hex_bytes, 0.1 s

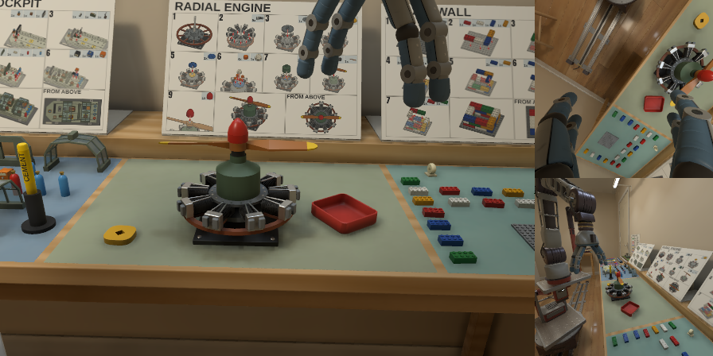R 102 89 468, 0 100 0, -58 0 81, 126, tips 18 -74 147, 18 74 147, -18 74 147, -18 -74 147. Base. Camera 355, 1 40 92, 100 -2 0

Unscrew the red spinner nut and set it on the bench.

80483080B7F57F78B30B08008298008007D28008007D280080082E8008037FD801
